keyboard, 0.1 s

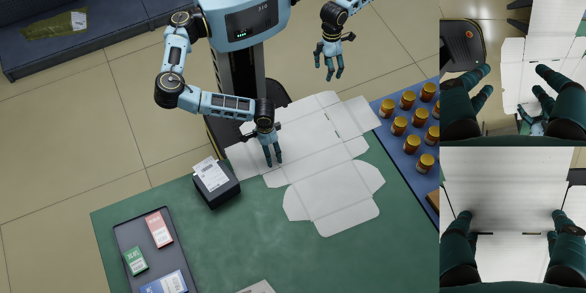R -16 1573 893, 0 100 0, -36 0 93, 112, tips 19 -66 131, 19 64 132, -19 64 132, -19 -66 131. L 210 1453 1120, -5 97 -24, 37 -21 -91, 63, tips 19 40 131, 19 -39 131, -19 -39 131, -19 39 131. Base. Camera 2368, -10 86 50, 99 12 0

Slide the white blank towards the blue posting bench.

-
